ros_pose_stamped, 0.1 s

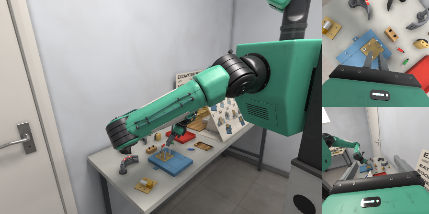R 582 -147 435, -7 100 -7, 100 7 5, 110. L 387 330 96, 26 42 -87, 86 -52 0, 18. Base. Camera -344 689 546, 87 -39 -30, -42 -91 -5
right_pose: {position: {x: 0.5822, y: -0.1470, z: 0.4352}, orientation: {x: -0.484, y: -0.548, z: -0.478, w: 0.486}}
right_gripper: {position: 0.1100}
left_pose: {position: {x: 0.3868, y: 0.3298, z: 0.0958}, orientation: {x: -0.841, y: -0.476, z: -0.223, w: 0.124}}
left_gripper: {position: 0.0184}
base: {forward: 0.0000, left: 0.0000, turn_left: 0.000}

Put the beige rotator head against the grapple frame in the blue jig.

right_pose: {position: {x: 0.5823, y: -0.1471, z: 0.4350}, orientation: {x: -0.484, y: -0.548, z: -0.478, w: 0.486}}
left_pose: {position: {x: 0.4085, y: 0.3256, z: 0.1160}, orientation: {x: -0.853, y: -0.458, z: -0.221, w: 0.120}}
left_gripper: {position: 0.0334}
base: {forward: -0.0001, left: -0.0002, turn_left: 0.000}
